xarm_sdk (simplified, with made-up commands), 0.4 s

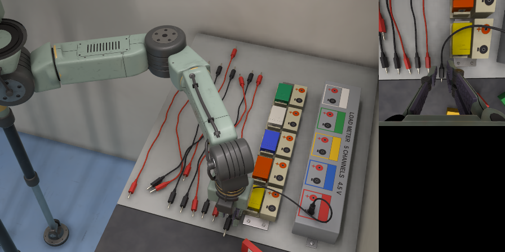R 719 -260 41, 5 13 -99, 94 -35 0, 21. Base. Camera 621 -873 1084, 1 64 -77, 100 -2 -1
arm.set_servo_cartesian([718.8, -259.8, 40.9, 179.9, -7.7, 69.8])
arm.set_gripper_position(151)
base.move(0.0, 0.0, 0.0)

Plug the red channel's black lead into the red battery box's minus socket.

arm.set_servo_cartesian([719.6, -259.1, 31.0, 180.2, -4.9, 69.3])
base.move(0.1, -0.1, 0.0)
